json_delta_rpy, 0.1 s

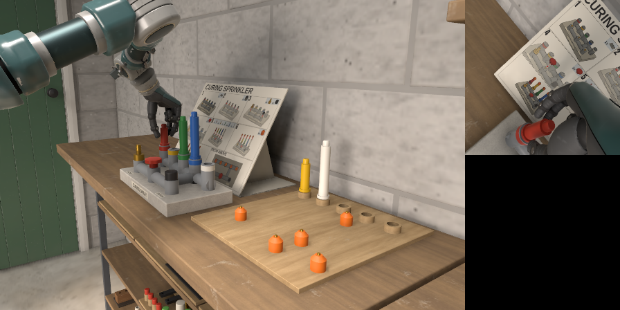R 538 -533 135, -2 -1 -100, 57 -82 0, 31, tips 15 24 124, 24 70 125, 6 70 125, -10 40 63, -22 39 58. Base. Camera -563 -398 322, 93 -29 -23, -30 -95 0

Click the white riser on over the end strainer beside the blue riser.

{"arm": {"position": {"x": 0.0, "y": 0.0, "z": 5.9}, "grip": 0.33, "ring": {"ring_x": 0.0, "ring_y": -0.2, "ring_z": 0.9}}}
